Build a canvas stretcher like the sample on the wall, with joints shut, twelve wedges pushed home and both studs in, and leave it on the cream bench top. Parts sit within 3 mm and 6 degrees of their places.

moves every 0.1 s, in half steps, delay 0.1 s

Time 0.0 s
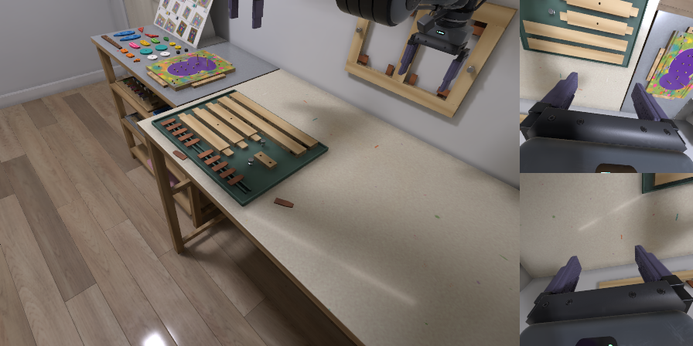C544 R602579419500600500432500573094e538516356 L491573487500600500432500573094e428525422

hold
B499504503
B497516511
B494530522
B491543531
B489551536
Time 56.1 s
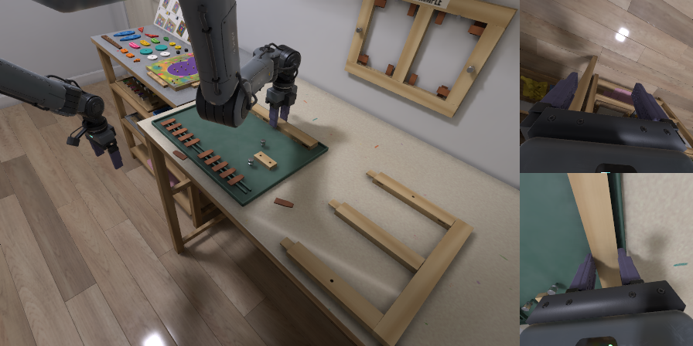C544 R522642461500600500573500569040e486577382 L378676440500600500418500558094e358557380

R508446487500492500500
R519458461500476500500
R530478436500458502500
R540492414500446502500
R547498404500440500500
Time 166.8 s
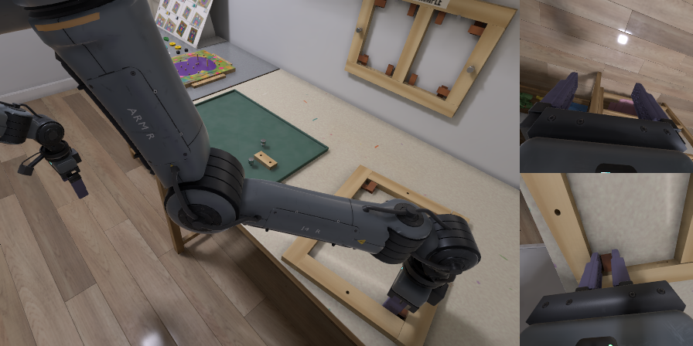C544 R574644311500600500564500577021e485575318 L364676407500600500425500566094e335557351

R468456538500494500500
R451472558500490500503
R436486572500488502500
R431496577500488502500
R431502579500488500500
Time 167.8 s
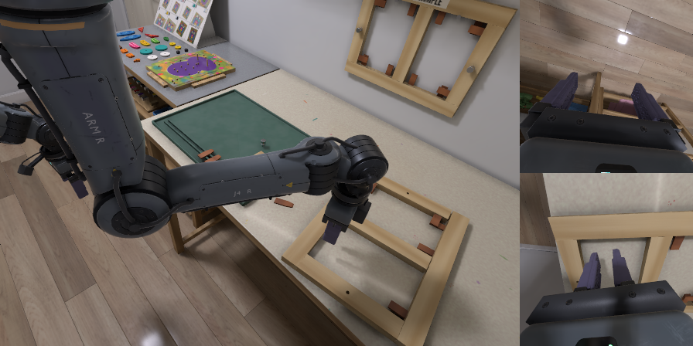C544 R545634345500600500549500587024e459579318 L364676407500600500425500566094e335557351

R433502579500488500500
R433500579502488502500
R435500577502488502500
R437500574500488500500
R449500559500490500500
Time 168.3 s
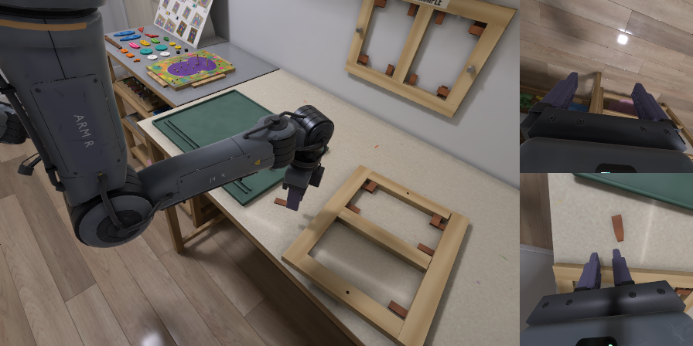C544 R526635367500600500538500593024e453579314 L364676407500600500425500566094e335557351

R466500538
R482508520502496502500
R495514507
R500510500500500500500
R500502500
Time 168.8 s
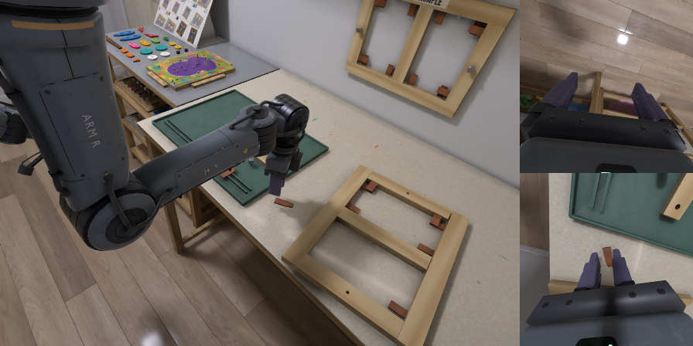C544 R517636377500600500532500595024e453579313 L364676407500600500425500566094e335557351

hold
R500500500
hold
R500504500
R500510502500502500500
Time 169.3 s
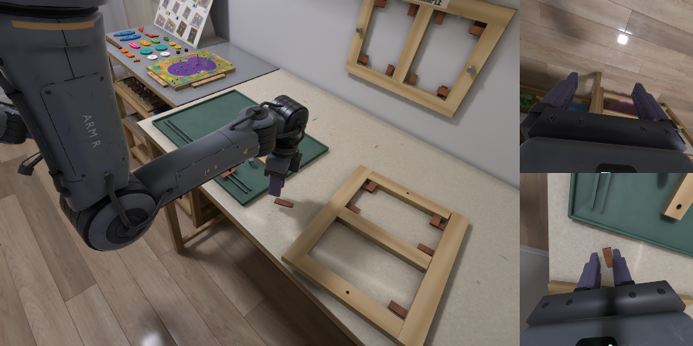C544 R517637377500600500533500595024e453579313 L364676407500600500425500566094e335557351

R500522502
R500532500
R500538500
R500536500
R500526500
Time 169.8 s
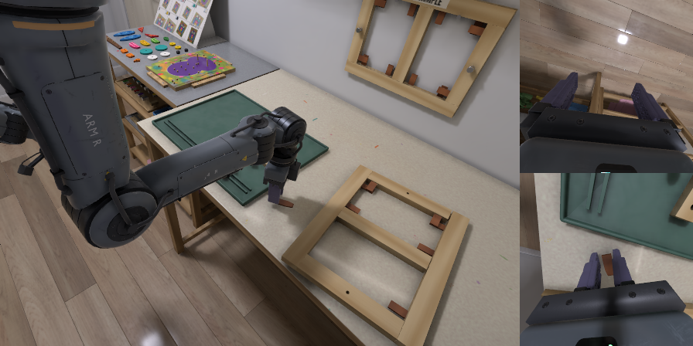C544 R517644377500600500533500594024e453579314 L364676407500600500425500566094e335557351

R502512500
R502504500
hold
R500500500500500500493
hold
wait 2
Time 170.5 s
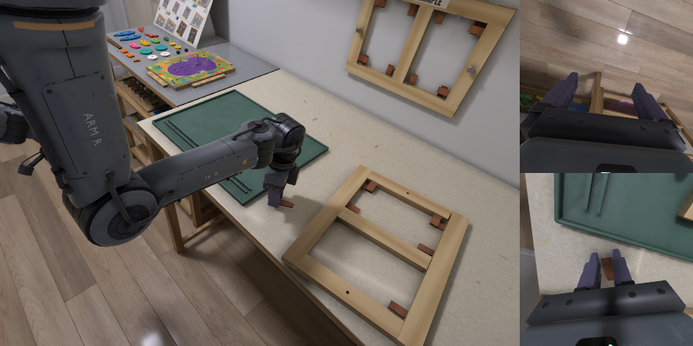C544 R518647377500600500533500594024e453579315 L364676407500600500425500566094e335557351

hold
hold
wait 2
R500490500
R505478495
R522460485500504500500
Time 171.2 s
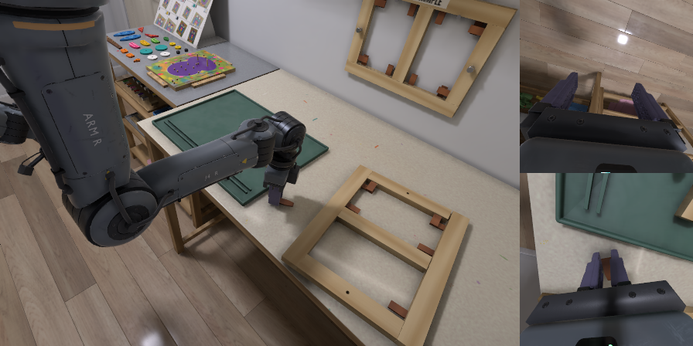C544 R518645377500600500533500594018e453579315 L364676407500600500425500566094e335557351

R545450472500506500500
R569462457500510500500
R584482445500512500500
R591494440500514500500
R593498438500514500500
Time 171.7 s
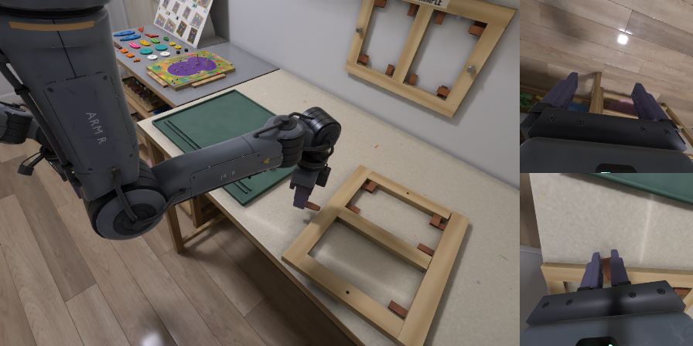C544 R535637366500600500541500591018e457579317 L364676407500600500425500566094e335557351

R593500438498514500500
R593500438498514500500
R595498440500514498500
R595498440500514498500
R593500438500514500500
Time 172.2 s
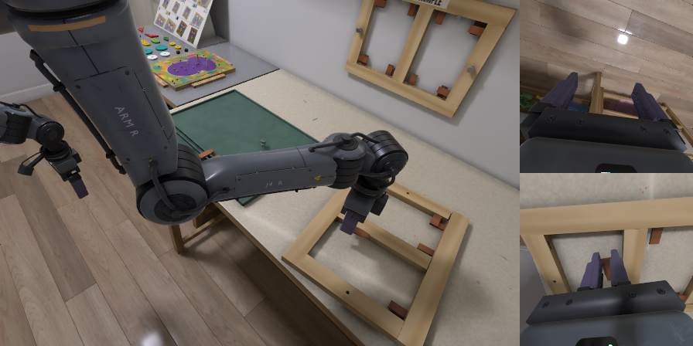C544 R561637349500600500553500585018e472578323 L364676407500600500425500566094e335557351

R591500440500512500500
R582504448498512498500
R567508455498510498500
R541518471500506498500
R519522488
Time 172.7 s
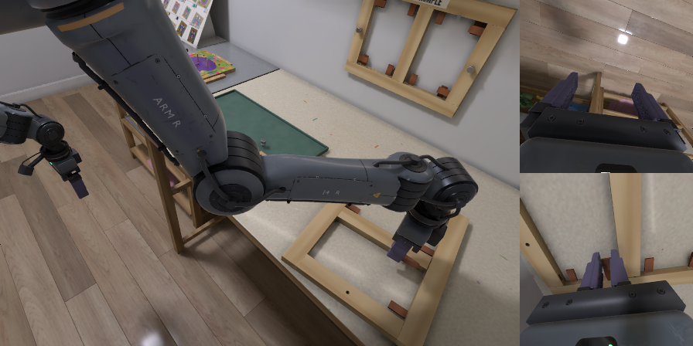C544 R583638334500600500562500578018e492572324 L364676407500600500425500566094e335557351

R504516498
R502506500
hold
hold
hold
hold
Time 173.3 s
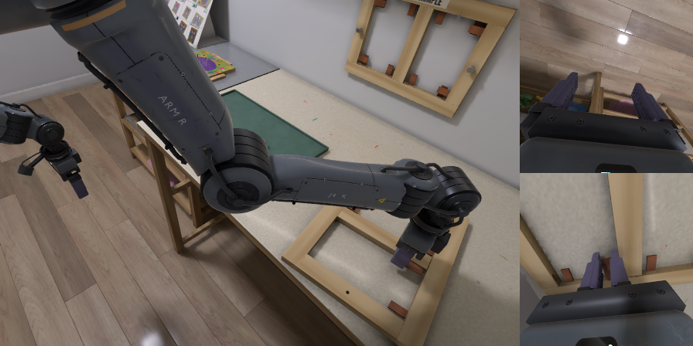C544 R584641333500600500563500578018e495571324 L364676407500600500425500566094e335557351

hold
R500502498
R498508498500498500500
R498518498
R498524500
R500518500
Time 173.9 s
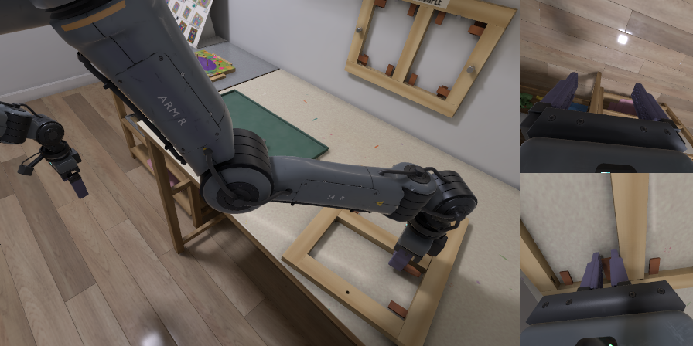C544 R583644333500600500562500579018e495571324 L364676407500600500425500566094e335557351

R502512498
R505506495
R507502495
R513500492
R515500490
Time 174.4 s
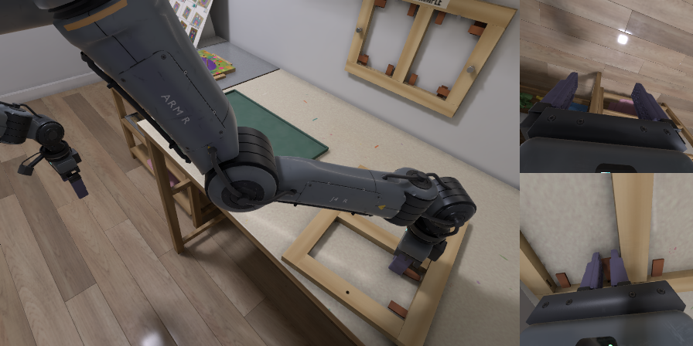C544 R585646332500600500562500579018e497570324 L364676407500600500425500566094e335557351

R515500488
R513500488
R509502493
R504500498500500500503
R502500500
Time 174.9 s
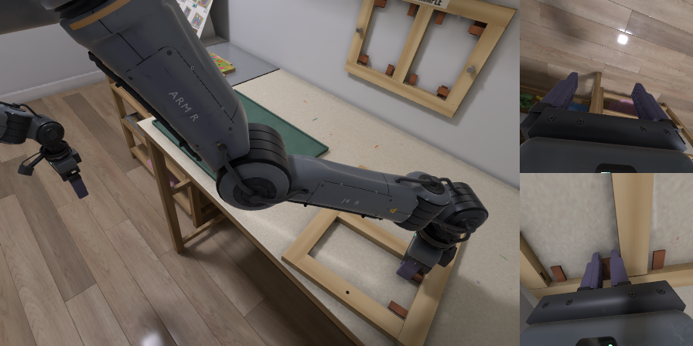C544 R588646330500600500562500579018e501568323 L364676407500600500425500566094e335557351

hold
hold
hold
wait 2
R500492500
R498480500
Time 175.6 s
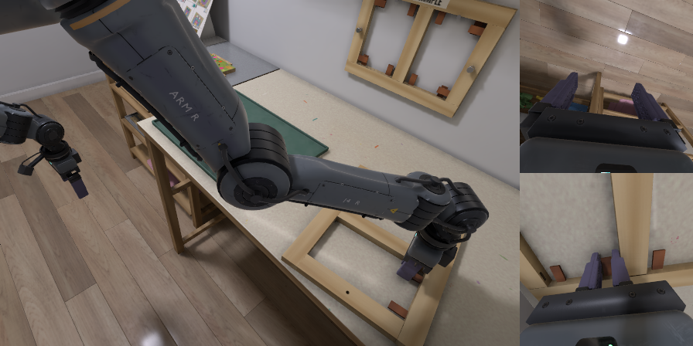C544 R588646330500600500562500579021e501567323 L364676407500600500425500566094e335557351

R489460505500496500500
R475444513500490502503
R451450528500482502500
R427466543500472500500
R408484554500466500500
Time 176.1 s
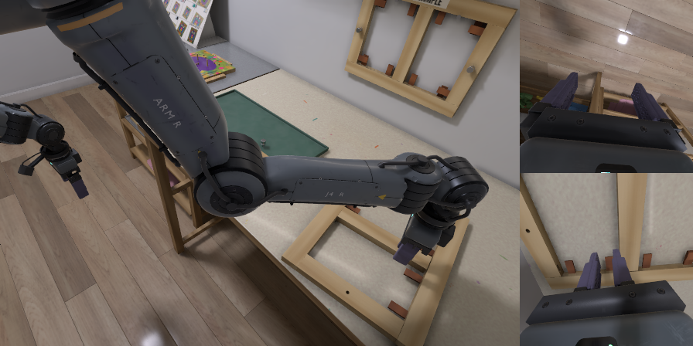C544 R581634334500600500553500585024e493572323 L365677407500600500425500566094e335557351

R402498556500464502500
R404502556500464502500
R404502556500462502500
R402502556500464502500
R402502556500464500500
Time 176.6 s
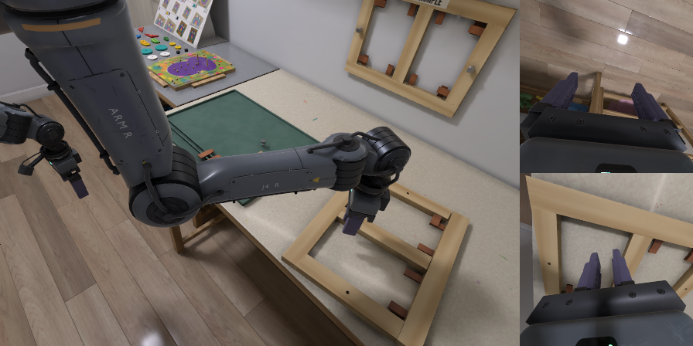C544 R554633350500600500521500598024e470578322 L364676407500600500425500566094e335557351

R404500556500464500500
R404500556500464502500e442500487
R404500558500464502500e448498486
R406500556500464500500
R406502556500464500500
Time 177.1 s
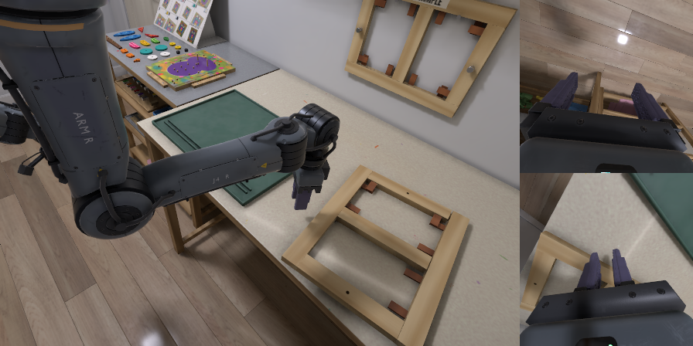C544 R527633366500600500487501599024e453579317 L364676407500600500425500566094e335557351

R404502556500464502500
R404500556500464502500
R406500556500464502500
R406502556502464502500
R406500556502464500500
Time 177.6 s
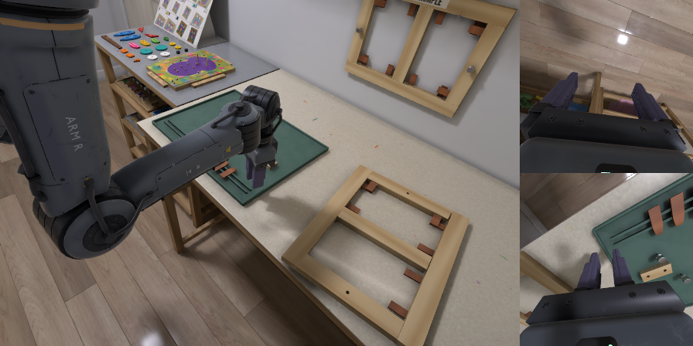C544 R501633381500600499453501588024e448578309 L364676407500600500425500566094e335557351

R414500551500466500500
R425500546500470502500
R450500532500482502500
R472502518500490500500
hold
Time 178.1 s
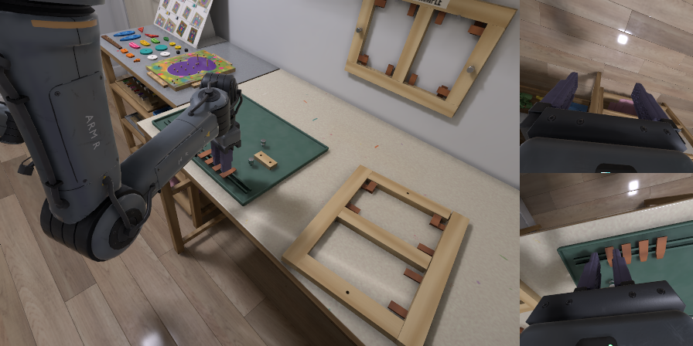C544 R481633393500600500432501573024e451578308 L364676408500600500425500566094e335557351

hold
R500498500
hold
R500500500
R504504503
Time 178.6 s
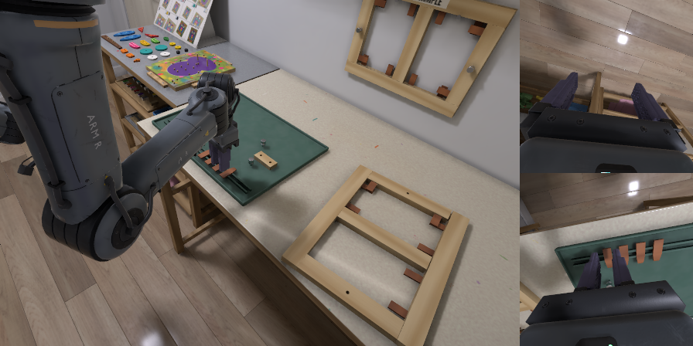C544 R480633394500600500431500573024e452578308 L364676407500600500425500566094e335557351

R507510507
R505522505
R500534500
R500540498
R500538500
